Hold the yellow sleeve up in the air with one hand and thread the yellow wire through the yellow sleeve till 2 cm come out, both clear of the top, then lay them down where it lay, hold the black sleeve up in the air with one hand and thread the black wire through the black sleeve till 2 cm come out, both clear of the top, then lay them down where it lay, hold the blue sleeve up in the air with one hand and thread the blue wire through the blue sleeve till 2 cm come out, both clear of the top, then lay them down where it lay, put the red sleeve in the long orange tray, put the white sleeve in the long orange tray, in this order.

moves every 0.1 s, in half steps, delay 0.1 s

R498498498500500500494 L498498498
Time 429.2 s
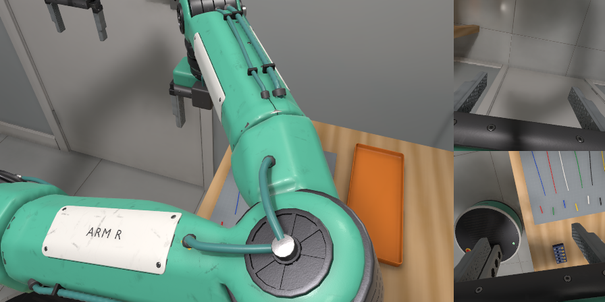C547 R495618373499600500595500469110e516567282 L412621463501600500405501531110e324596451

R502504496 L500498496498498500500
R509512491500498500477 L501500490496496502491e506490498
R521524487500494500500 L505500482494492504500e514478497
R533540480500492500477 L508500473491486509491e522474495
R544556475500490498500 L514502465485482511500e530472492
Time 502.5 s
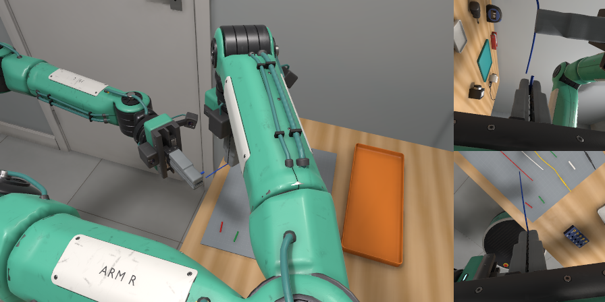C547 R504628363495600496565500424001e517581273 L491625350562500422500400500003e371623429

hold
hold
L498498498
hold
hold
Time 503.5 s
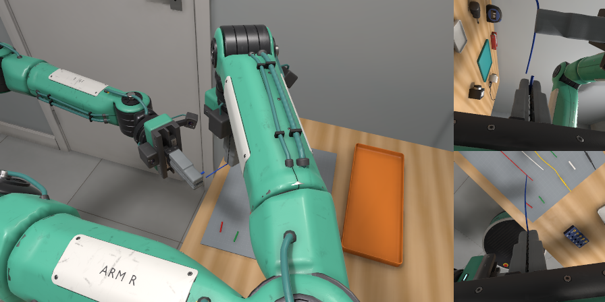C547 R504628363495600496565500424001e517581273 L491625350562500422500400500003e371623429

hold
hold
hold
hold
hold
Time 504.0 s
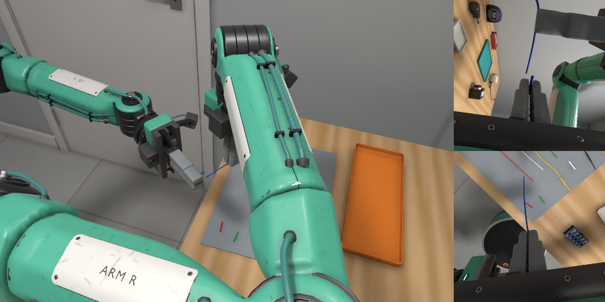C547 R504628363495600496565500424001e517581273 L491625350562500422500400500003e371623429

hold
hold
hold
hold
hold
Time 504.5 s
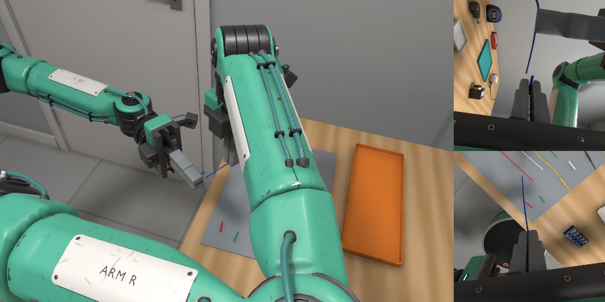C547 R504628363495600496565500424001e517581273 L491625350562500422500400500003e371623429

hold
hold
hold
R500496500
R500496502
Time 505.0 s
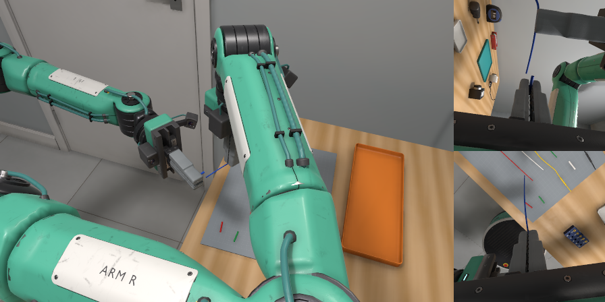C547 R504627363495600496565500424001e517581273 L491625350562500422500400500003e371623429

R496490506
R493484508
R492488507
hold
hold
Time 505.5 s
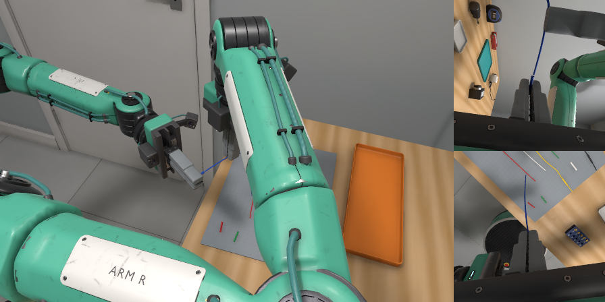C547 R504626365495600496565500424001e519584276 L491625350562500422500400500003e371623429

R496498496
R494498496
R492498495
R492498493
R492498493
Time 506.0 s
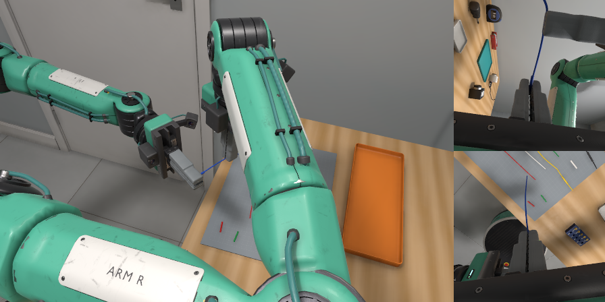C547 R503626364495600496565500424001e518584276 L491625350562500422500400500003e371623429

R490498493
R490498493
hold
hold
hold
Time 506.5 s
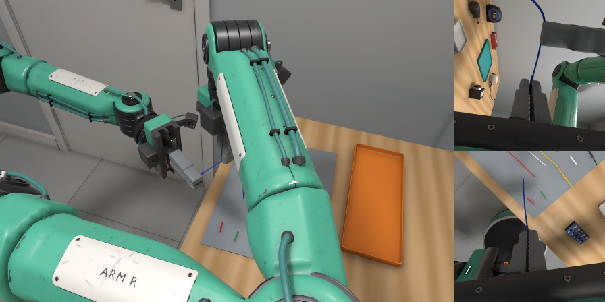C547 R501626363495600496565500424001e517582274 L491625350562500422500400500003e371623429

hold
hold
hold
hold
hold
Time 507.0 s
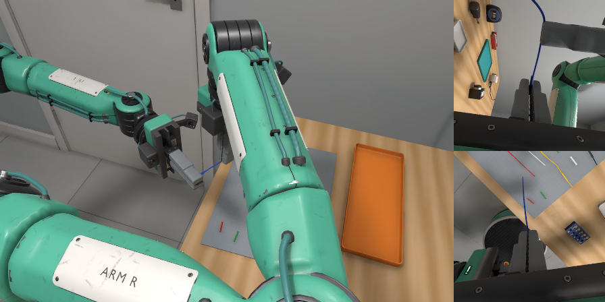C547 R501626363495600496565500424001e517582274 L491625350562500422500400500003e371623429

hold
hold
hold
hold
hold
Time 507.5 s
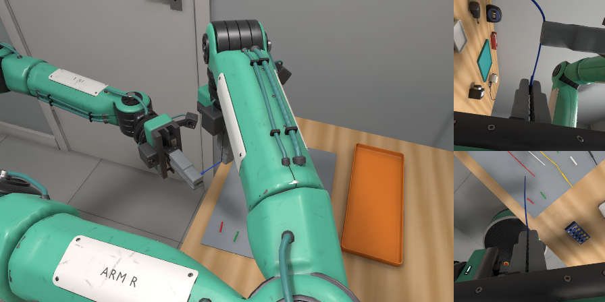C547 R501626363495600496565500424001e517582274 L491625350562500422500400500003e371623429

hold
hold
R494500494496502504500
R489502489493506508500
R483500485
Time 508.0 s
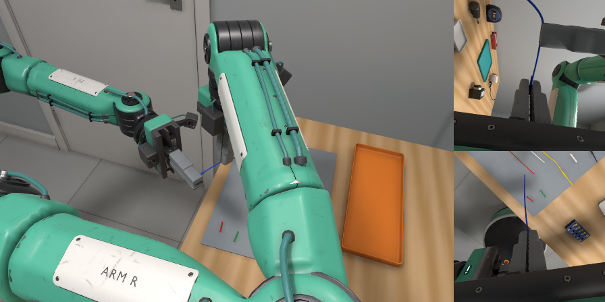C547 R501626362493600494564500423001e517582274 L491625350562500422500400500003e371623429

R479498483500502500500
R477496483
R479498483502500498500
R483498485502500498500
R485496489502500498500
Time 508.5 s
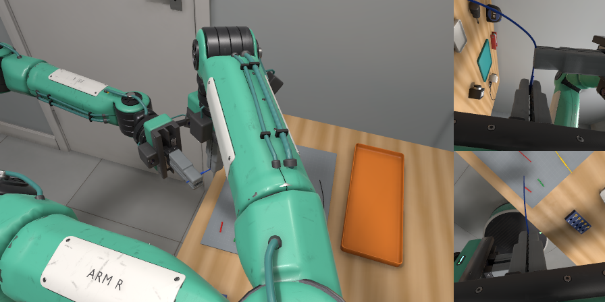C547 R496626358492600494563500422001e515578270 L491625350562500422500400500003e371623429

R488496493
R490498495
R494498496
hold
hold
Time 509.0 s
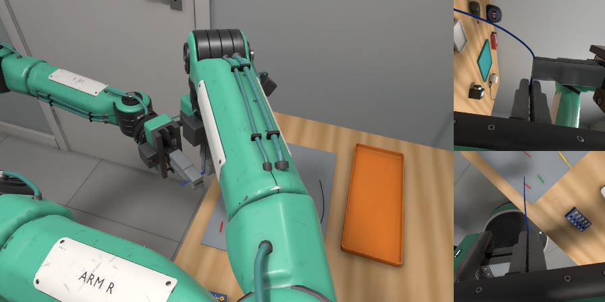C547 R494626357493600494563500422001e513576268 L491625350562500422500400500003e371623429

hold
hold
hold
hold
L496498498500500500517
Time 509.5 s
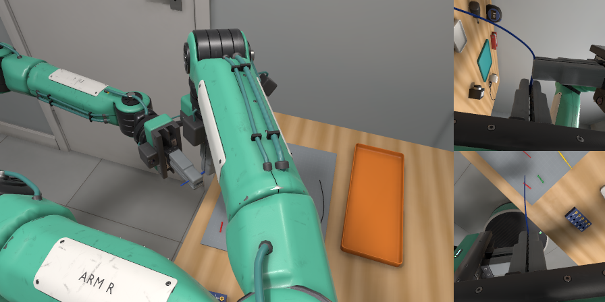C547 R494626357493600495563500422001e513576268 L491625350562500422500400500003e371623429

hold
L498498500
hold
hold
hold
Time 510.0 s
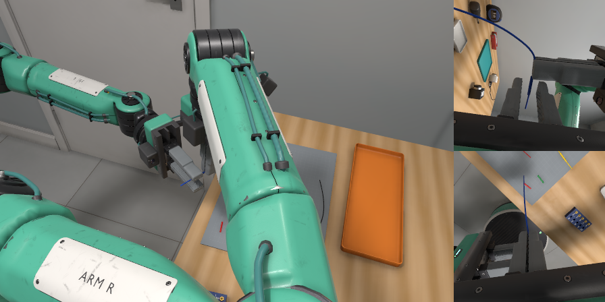C547 R494626357493600494563500422001e513576268 L491625350562500422500400500020e371623429

hold
hold
hold
hold
hold
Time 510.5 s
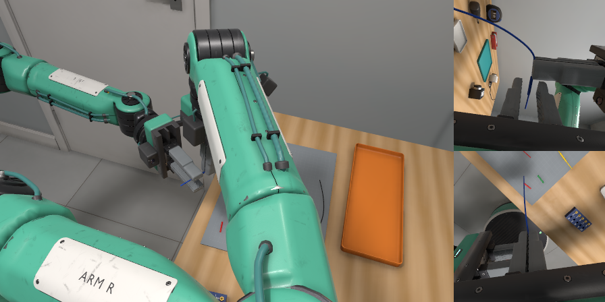C547 R494626357493600494563500422001e513576268 L491625350562500422500400500020e371623429

hold
hold
hold
hold
hold
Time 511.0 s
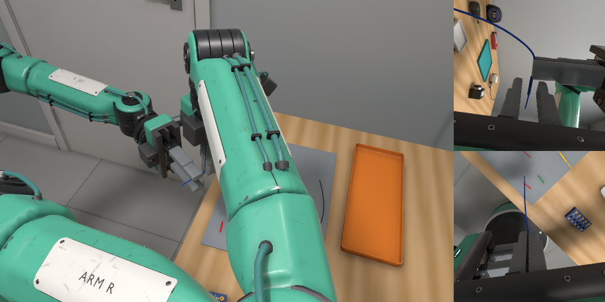C547 R494626357493600494563500422001e513576268 L491625350562500422500400500020e371623429

hold
L494498502
L490498507
L485498513
R498498500 L481498519
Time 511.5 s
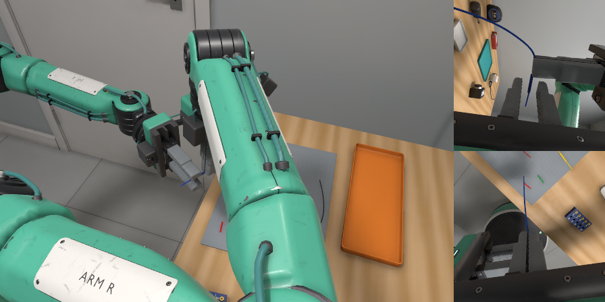C547 R494626357493600495563500422001e513576268 L490625351562500422500400500020e370623429

R502500506500498498500 L476498528
R509500513500494498500 L468498534
R518504525500490500500 L463498542
R526506536502484500500 L461498545
R533508544502482500500 L468498538
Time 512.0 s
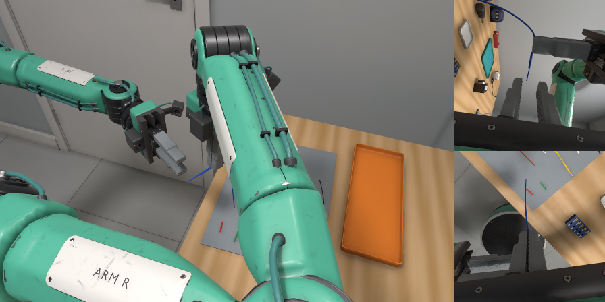C547 R497627361494600494567500426001e516579272 L482625361563500422500400500020e362623435

R537508548500480498500 L476498528
R541510549500478498500e542650591 L481498519
R542510553500478500500e526628593 L487498513
R540508556500476498500e515568579 L490496507
R542508561502474496500e510524567
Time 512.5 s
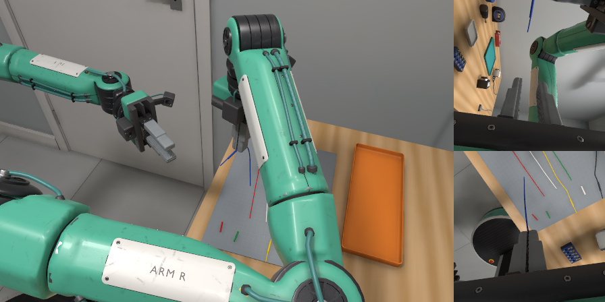C547 R509630376494600494581501441001e525608292 L477625367562500422500400500020e355623439

R549510569502472496500e508512568
R552520563502468498500e505504554
R551534545502464498500e502502532
R530546502502468498500e499494484
R507556455502474498500
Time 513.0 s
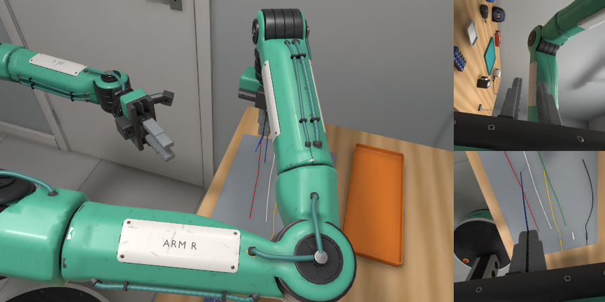C547 R522637391497600493594501467001e527612307 L477625368562500422500400500020e354623439

R493558430502480498500
R485558427502486498500
R486562435502492500500
R486562443500496500500
R489560449500498500500
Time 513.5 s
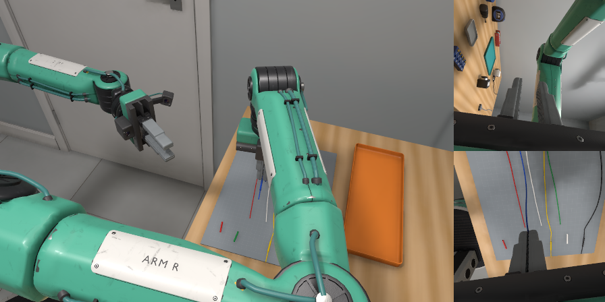C547 R520654374499600494598500481001e524600285 L477625367562500422500400500020e354623439

R489556455502500500500 L496498500
R492552464e488478477 L496498498
R492548474504500500500e491488483
R495544482506500500500e493490488
R497538486506500498500e498494494
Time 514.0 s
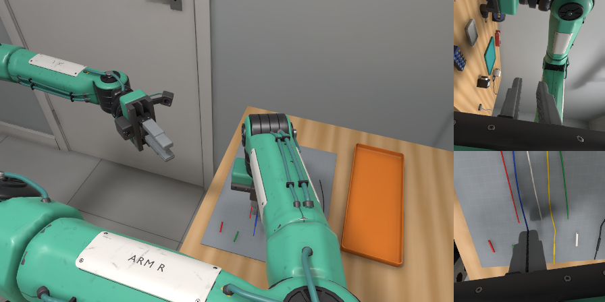C547 R518670364499600496598500481001e520591276 L477625367562500422500400500020e354623440

R497530490504500498500e500498498
R496524494504500500500
R496520494502500500500
R498510496502500498511
hold
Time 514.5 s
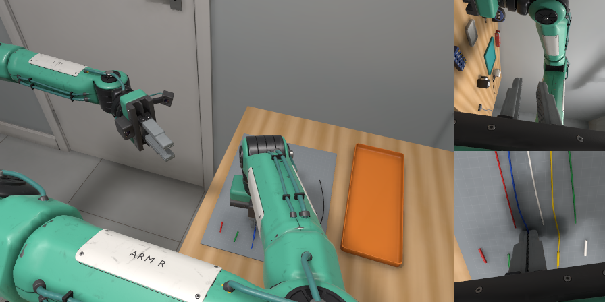C547 R518677362500600500598500481001e519590275 L477625367562500422500400500020e354623440

R498500498
hold
hold
hold
hold
